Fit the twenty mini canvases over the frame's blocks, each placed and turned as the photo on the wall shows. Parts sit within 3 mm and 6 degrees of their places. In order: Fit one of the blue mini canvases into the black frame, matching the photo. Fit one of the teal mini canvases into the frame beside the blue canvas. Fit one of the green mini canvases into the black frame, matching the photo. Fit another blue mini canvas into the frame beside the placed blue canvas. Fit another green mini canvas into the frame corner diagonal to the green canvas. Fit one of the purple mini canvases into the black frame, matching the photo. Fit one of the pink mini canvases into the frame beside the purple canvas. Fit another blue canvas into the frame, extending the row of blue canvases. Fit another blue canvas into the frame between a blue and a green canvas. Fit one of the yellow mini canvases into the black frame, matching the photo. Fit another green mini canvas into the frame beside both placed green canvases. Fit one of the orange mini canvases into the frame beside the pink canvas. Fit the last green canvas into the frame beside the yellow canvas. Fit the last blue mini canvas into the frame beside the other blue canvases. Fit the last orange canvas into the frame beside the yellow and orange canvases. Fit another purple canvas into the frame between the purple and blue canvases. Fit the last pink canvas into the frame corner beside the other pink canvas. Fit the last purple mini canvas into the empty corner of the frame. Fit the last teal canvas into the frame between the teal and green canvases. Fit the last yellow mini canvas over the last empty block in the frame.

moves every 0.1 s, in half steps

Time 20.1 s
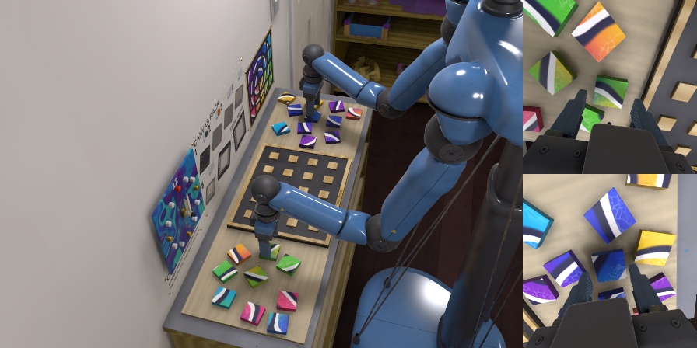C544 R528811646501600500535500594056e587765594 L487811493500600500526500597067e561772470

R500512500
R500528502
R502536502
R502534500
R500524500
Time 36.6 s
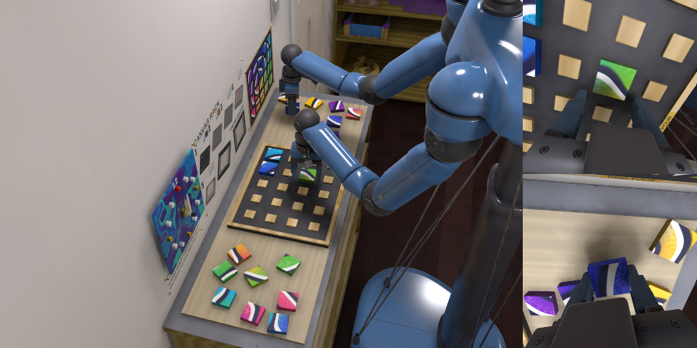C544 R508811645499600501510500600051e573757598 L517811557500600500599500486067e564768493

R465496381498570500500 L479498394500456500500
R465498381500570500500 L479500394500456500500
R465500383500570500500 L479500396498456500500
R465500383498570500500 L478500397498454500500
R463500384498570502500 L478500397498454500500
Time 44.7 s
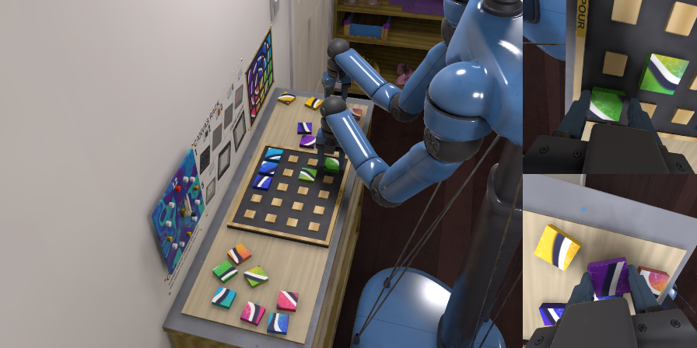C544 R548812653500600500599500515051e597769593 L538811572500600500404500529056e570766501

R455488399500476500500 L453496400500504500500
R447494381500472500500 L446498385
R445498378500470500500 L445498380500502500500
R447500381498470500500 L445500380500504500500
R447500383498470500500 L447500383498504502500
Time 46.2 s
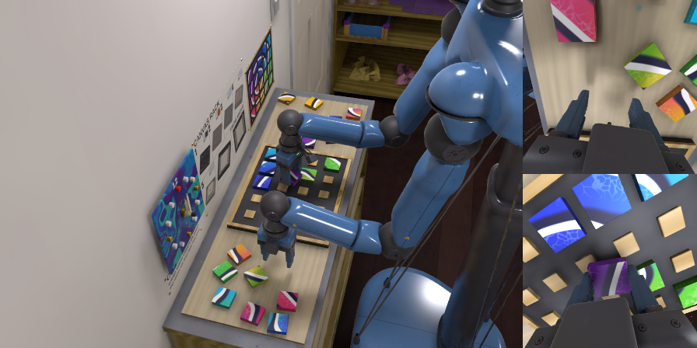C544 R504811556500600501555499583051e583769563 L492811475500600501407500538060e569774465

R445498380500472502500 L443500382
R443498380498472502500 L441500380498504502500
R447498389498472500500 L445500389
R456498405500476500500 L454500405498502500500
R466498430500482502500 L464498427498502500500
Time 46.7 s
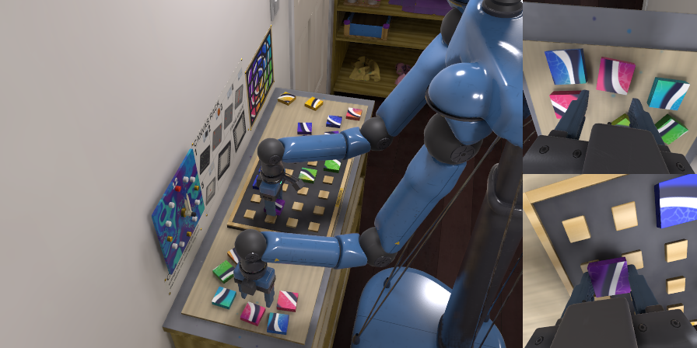C544 R492811529500600501535499594051e568759550 L479811448501600500408500540060e556771458

R477500454498488502500 L477498454
R489498475498494502500 L488498477500502502500
R497498493 L496498491
hold
hold
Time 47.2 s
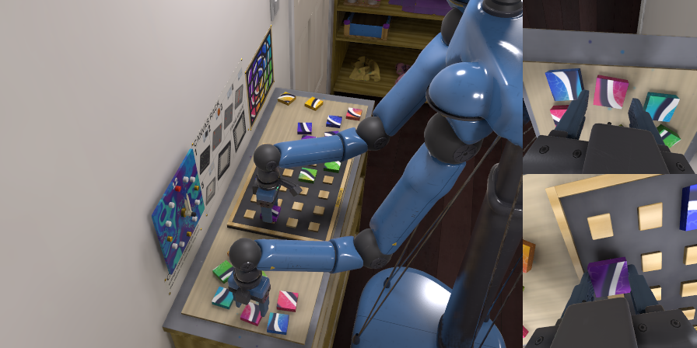C544 R488811522499600500529500596051e564756547 L476811442500600500409500542060e553769456

hold
R500510500 L500514500
R500520500 L500528500
R500524500 L500534500
R500520500 L500532500
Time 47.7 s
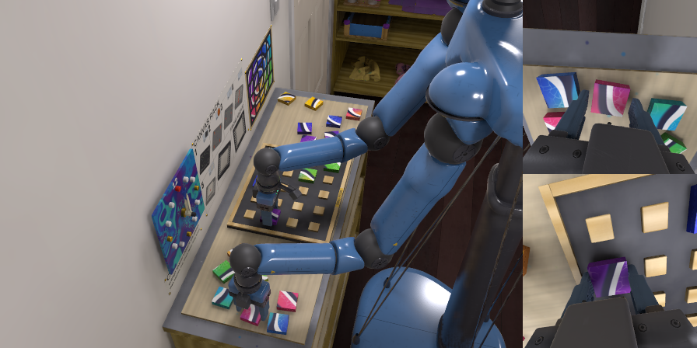C544 R488815522499600500529500596051e564756547 L476816442500600500409500542060e553769456

R502514500 L500524500
R500510500500500500510 L500514500500500500486
R500504500500500500506 L502506500
hold
hold
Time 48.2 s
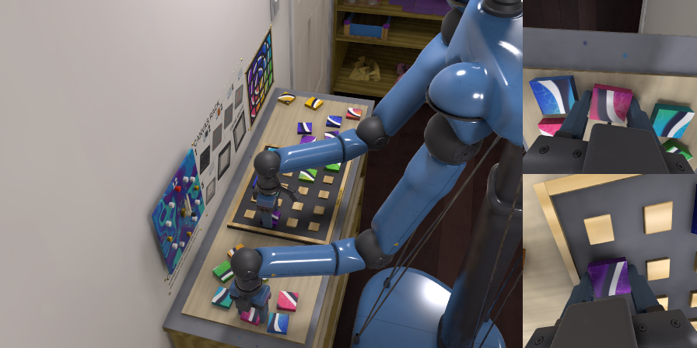C544 R488817522499600500529500596059e564756547 L476820442500600500409500542051e554770456

hold
hold
L500498500
R500492500 L500490500500500500494
R500482500 L500480500
R500474500 L500472500
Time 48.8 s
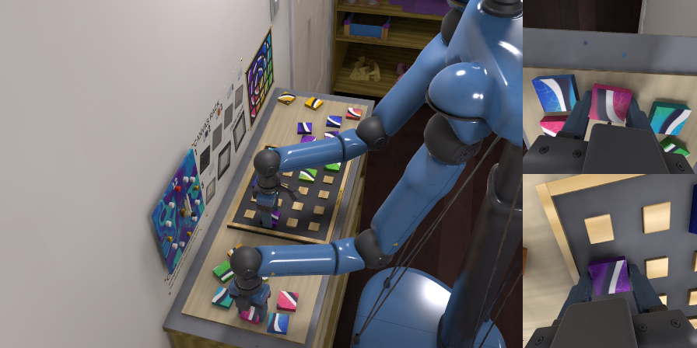C544 R488815522500600500529500596057e564756547 L476818442500600500409500542050e554770456

R503474505500498500504 L501470504
R509482524 L509472518500508500500
R514490550500498500500 L515476536500520500500
R524496583500496500500 L523484558500532500500
R531498606500494500500 L527492575500540500500
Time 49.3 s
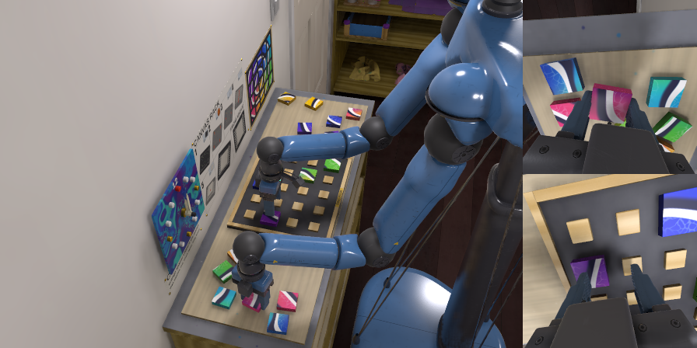C544 R491811533499600500527500596061e569760552 L479811449500600500416500554050e556771458

R533500617500492500500 L532498582500544500500
R533500617500492498500 L532498582500544500500
R534500613502494498500 L530500582500544498500
R534500613502494500500 L531500580500544498500
R533500615500494500500 L531500580502544500500
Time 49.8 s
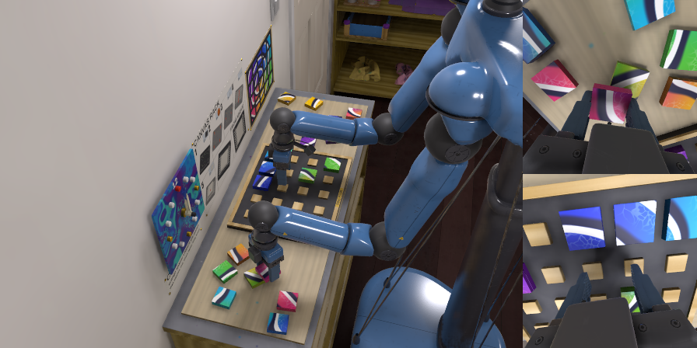C544 R501811565499600500520500598061e580767565 L487811472500600499446501584050e564773464

R533500615500494498500 L531500580502544500500
R533500615502494498500 L530500582500544500500
R531500615502494500500 L530500582500544500500
R531500615500494500500 L531500580500544498500
R531500615500492500500 L531498580500544498500
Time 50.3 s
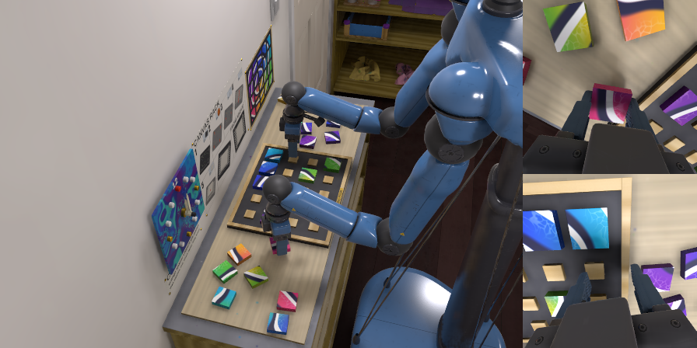C544 R510811596500600499515501599061e585769575 L496811494500600499485501599050e568774469

R533500615502492500500 L530498582502544500500
R532498613502494498500 L531500580502544500500
R528498600502496498500 L527500569500538498500
R524500581502496500500 L521500557500530498500
R515500556 L514500540502522500500
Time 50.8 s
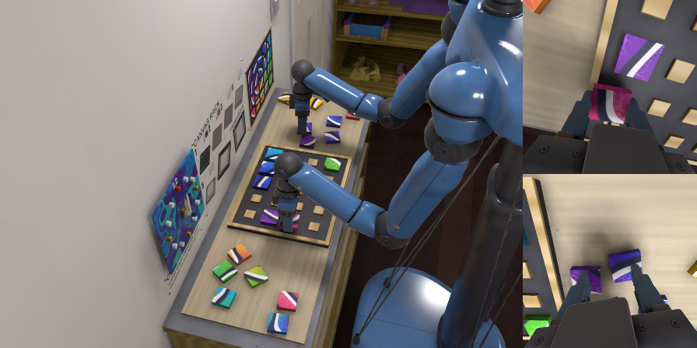C544 R518811623500600500509500600061e586768585 L503811513500600499520501598050e568773474

R507498534500498500500 L510500522502514500500
R505498515 L504498509
L502498502
hold
L500500500
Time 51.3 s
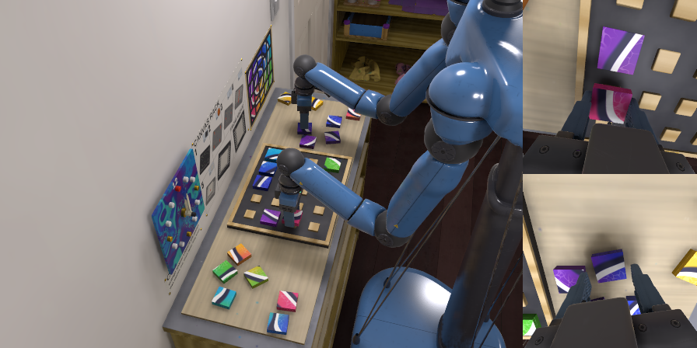C544 R520811629500600500508500600061e586767587 L505811517500600500529500596050e569773474

R500502498 L500502500
R500514498 L498510500
R500528498 L498520500
R500534500 L498522500
R500532500 L500520500
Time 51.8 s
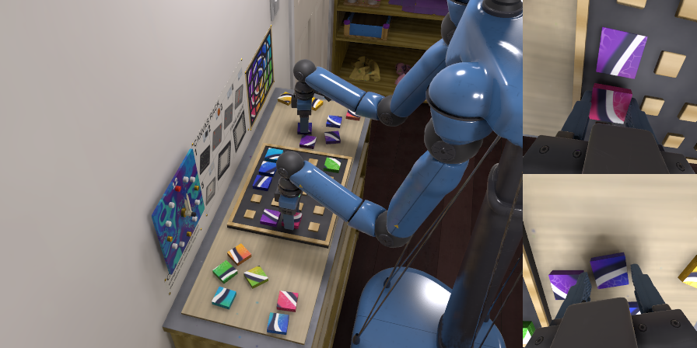C544 R520816629500600500508500600061e586767586 L504814517500600500529500596050e569773474

R500524500 L500516500
R500514500502500500486 L502510500500502500510
L500504498500502500506
R500500500
L500502500
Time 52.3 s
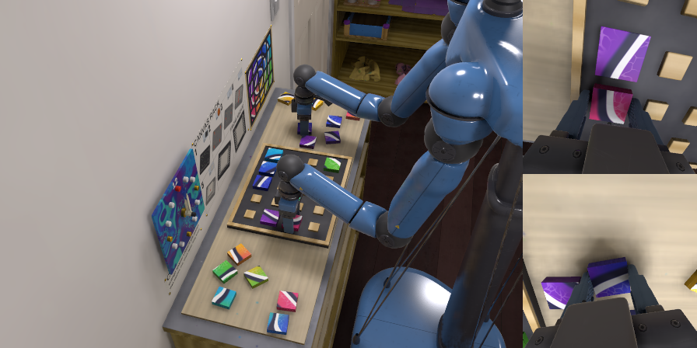C544 R520820629500600500508500600051e587768586 L504817517500600500529500596059e569774474

R500498500 L502500500
R500490500 L500490500
R500480500500500500494 L500482500
R500472500 L500476500
R499470496 L501474496500498500504
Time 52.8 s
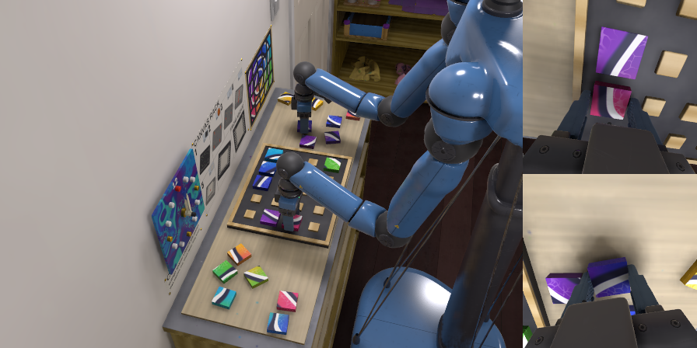C544 R519816629500600500508500600051e586768586 L504814517500600500529500596056e569773474

R490470478 L498480479
R477476454500504500500 L493490456
R462484425500506500500 L491496427500498500500
R453492402498506500500 L487498405500496500500
R450496394498508500500 L486498397500496500500
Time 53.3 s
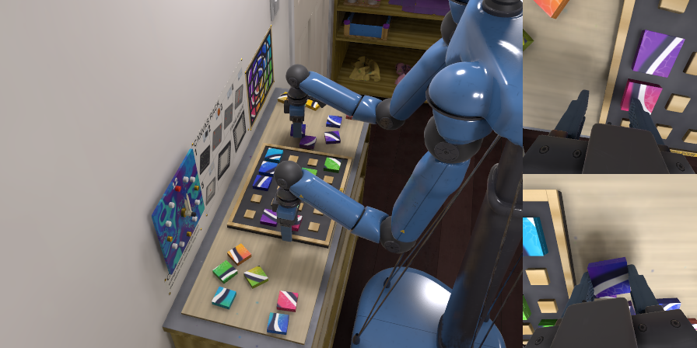C544 R512811614500600500511500599051e583767581 L502811502500600500527500596060e571774469

R448498393500508500500 L486500397498496500500
R448500393500508500500 L486500399498496502500
R450502396498508500500 L486500399500496502500
R450500396498506502500 L486500399500494500500
R448498395500506502500 L486500399
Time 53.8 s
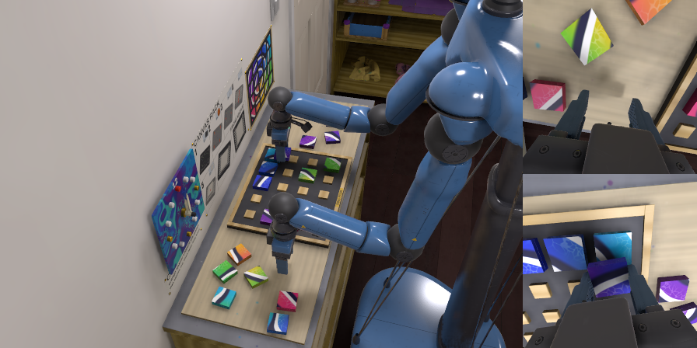C544 R498811585500600500519500598051e575765572 L498811474500600501523499597060e574775464

R448498395500508502500 L486500397498496500500
R450500396500508500500 L485500397498496500500
R450500396500508500500 L484500399498496502500
R450498398498506502500 L486498401498496502500
R455498409498506502500 L488500412498496500500
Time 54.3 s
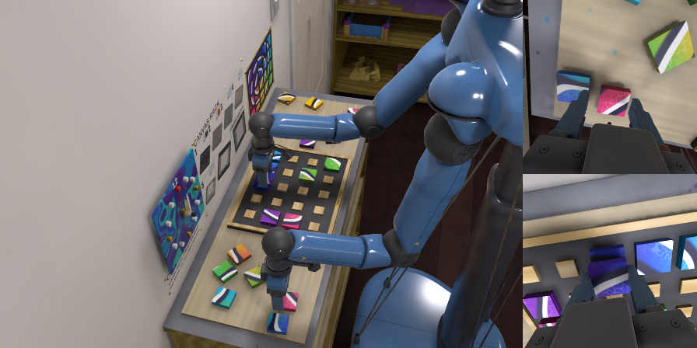C544 R485811559500600501525499597051e563757561 L495811449500600500520500598060e570774459

R464498427500506500500 L488498428498496500500
R476498450 L494498450
R484498470 L496498471
R493498486 L499500487
hold
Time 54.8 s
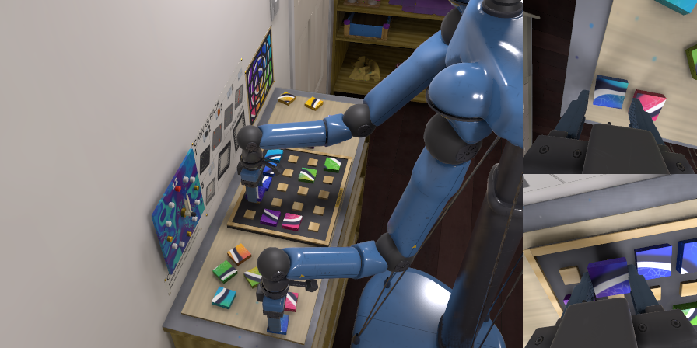C544 R477811543500600501528499596051e556750555 L492811434500600500518500598060e566774456

R502500500
hold
R500502500 L500502500
R500510500500502500500 L500514500
R500518502 L500526500500498500500
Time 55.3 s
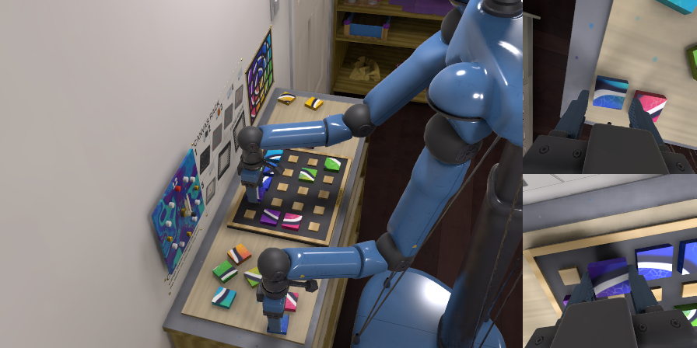C544 R477812543500600500529499596051e556750555 L492812434500600499518501598060e567774456

R500522502 L502534500
R500520502 L502534500
R502516500 L500524500
R500510500500500502510 L500514500500500500486
R500504500500500500506
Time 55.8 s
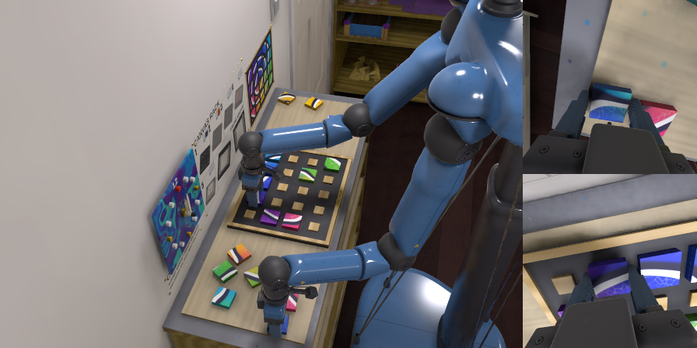C544 R477817543500600500529500596051e556750555 L492820434500600500517500599060e568774457

R500502500500500500500
hold
hold
hold
R502496500 L500498500
